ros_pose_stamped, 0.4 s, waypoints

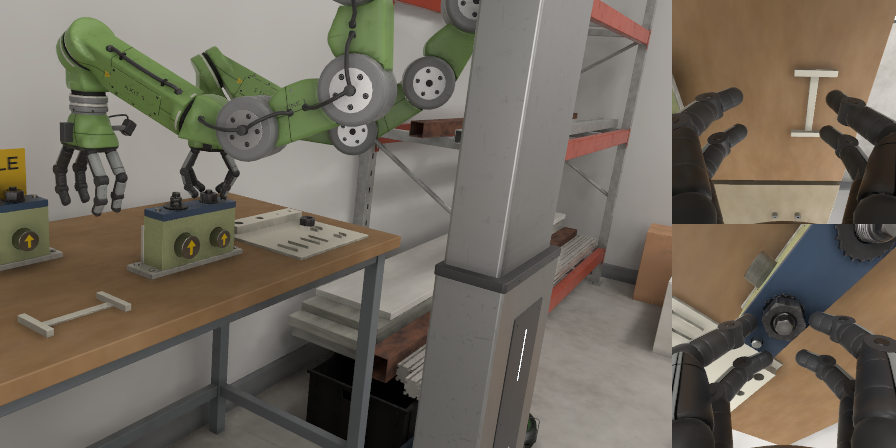R 523 43 141, 6 -7 -100, 73 68 0, 43, tips 18 -30 147, 18 29 147, -18 18 144, -18 -19 144. L 487 352 164, -1 0 -100, -100 -1 1, 70, tips 18 43 146, 18 -43 146, -18 -43 146, -18 43 147. Base. Camera -428 957 426, 54 -80 -25, -81 -58 9
right_pose: {position: {x: 0.5232, y: 0.0429, z: 0.1410}, orientation: {x: 0.400, y: 0.915, z: -0.021, w: 0.041}}
right_gripper: {position: 0.0432}
right_thumb: {thumb_x: 0.0179, thumb_y: -0.0299, thumb_z: 0.1467}
right_index: {index_x: 0.0184, index_y: 0.0293, index_z: 0.1469}
right_middle: {middle_x: -0.0184, middle_y: 0.0182, middle_z: 0.1439}
right_ring: {ring_x: -0.0184, ring_y: -0.0185, ring_z: 0.1439}
left_pose: {position: {x: 0.4870, y: 0.3522, z: 0.1637}, orientation: {x: 0.711, y: -0.703, z: -0.001, w: 0.002}}
left_gripper: {position: 0.0697}
left_thumb: {thumb_x: 0.0184, thumb_y: 0.0430, thumb_z: 0.1462}
left_index: {index_x: 0.0184, index_y: -0.0428, index_z: 0.1463}
left_middle: {middle_x: -0.0184, middle_y: -0.0427, middle_z: 0.1463}
left_ring: {ring_x: -0.0184, ring_y: 0.0429, ring_z: 0.1468}
base: {forward: 0.0000, left: 0.0000, turn_left: 0.000}

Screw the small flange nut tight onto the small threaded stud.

right_pose: {position: {x: 0.5280, y: 0.0569, z: 0.1412}, orientation: {x: -0.030, y: 0.998, z: 0.001, w: 0.048}}
right_gripper: {position: 0.0427}
right_thumb: {thumb_x: 0.0179, thumb_y: -0.0294, thumb_z: 0.1468}
right_index: {index_x: 0.0184, index_y: 0.0298, index_z: 0.1469}
right_middle: {middle_x: -0.0184, middle_y: 0.0285, middle_z: 0.1464}
right_ring: {ring_x: -0.0184, ring_y: -0.0289, ring_z: 0.1466}
left_pose: {position: {x: 0.4872, y: 0.3524, z: 0.1635}, orientation: {x: 0.711, y: -0.703, z: -0.002, w: 0.002}}
left_gripper: {position: 0.0699}
left_thumb: {thumb_x: 0.0184, thumb_y: 0.0431, thumb_z: 0.1462}
left_middle: {middle_x: -0.0184, middle_y: -0.0430, middle_z: 0.1463}
left_ring: {ring_x: -0.0184, ring_y: 0.0437, ring_z: 0.1468}
base: {forward: 0.0001, left: 0.0000, turn_left: 0.000}
